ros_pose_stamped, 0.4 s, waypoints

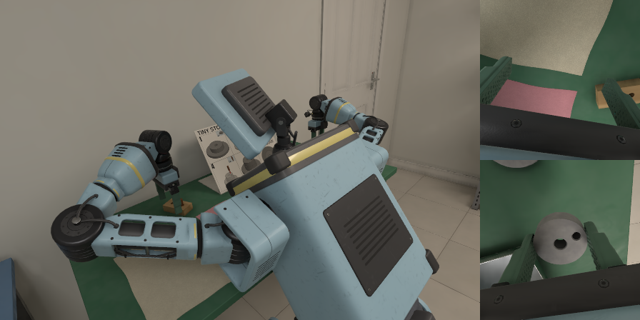R 456 -602 888, -1 0 -100, 1 -100 0, 57. L 412 274 950, 0 0 -100, 100 -3 0, 110. Base. Camera -320 546 1395, 72 -57 -40, -65 -76 -9
right_pose: {position: {x: 0.4560, y: -0.6024, z: 0.8882}, orientation: {x: -1.000, y: -0.004, z: 0.005, w: 0.002}}
right_gripper: {position: 0.0572}
left_pose: {position: {x: 0.4116, y: 0.2735, z: 0.9498}, orientation: {x: -0.716, y: -0.698, z: 0.002, w: 0.000}}
left_gripper: {position: 0.1100}
base: {forward: 0.0000, left: 0.0000, turn_left: 0.000}

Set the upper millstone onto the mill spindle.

right_pose: {position: {x: 0.5468, y: -0.5801, z: 0.8894}, orientation: {x: -1.000, y: -0.004, z: 0.001, w: 0.000}}
right_gripper: {position: 0.0472}
left_pose: {position: {x: 0.4117, y: 0.2740, z: 0.9495}, orientation: {x: -0.716, y: -0.698, z: 0.003, w: 0.000}}
base: {forward: 0.0000, left: 0.0001, turn_left: 0.000}
